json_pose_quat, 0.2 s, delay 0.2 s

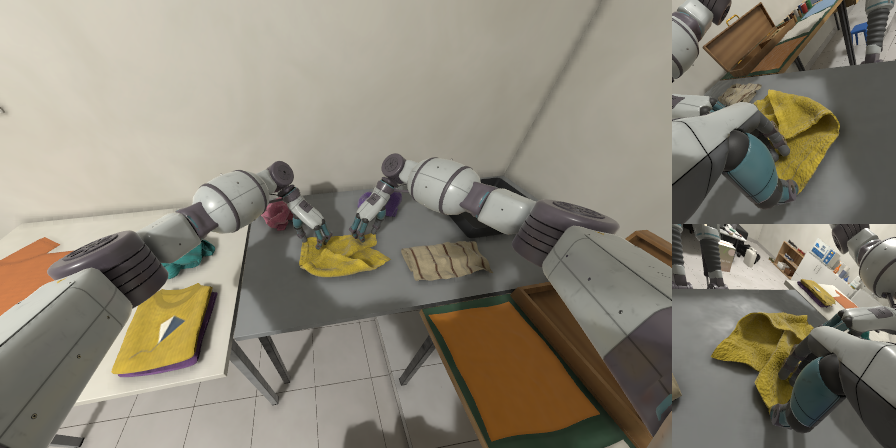R 778 -234 829, -1 2 -100, -42 91 3, 41, tips 21 27 153, 30 88 154, 6 88 155. L 778 -26 829, -1 -2 -100, 58 82 -2, 40, tips 21 -28 153, 30 -88 155, 6 -88 154. Base. Head -10 42. Camera 213 -14 1415, 73 -13 -67, -17 -98 0
{"right": {"position": [0.778, -0.234, 0.829], "rotation": [0.003, 0.214, -0.977, -0.013], "gripper": 0.041, "thumb": [0.021, 0.027, 0.153], "index": [0.030, 0.088, 0.154], "middle": [0.006, 0.088, 0.155]}, "left": {"position": [0.778, -0.026, 0.829], "rotation": [0.002, -0.302, -0.953, 0.011], "gripper": 0.040, "thumb": [0.021, -0.028, 0.153], "index": [0.030, -0.088, 0.155], "middle": [0.006, -0.088, 0.154]}, "base": [0.000, 0.000, 0.000], "head": [-0.175, 0.734]}

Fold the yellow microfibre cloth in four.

{"right": {"position": [0.778, -0.234, 0.824], "rotation": [0.003, 0.214, -0.977, -0.014], "index": [0.030, 0.089, 0.154]}, "left": {"position": [0.778, -0.027, 0.825], "rotation": [0.001, -0.302, -0.953, 0.011], "thumb": [0.022, -0.028, 0.153]}, "head": [-0.176, 0.735]}
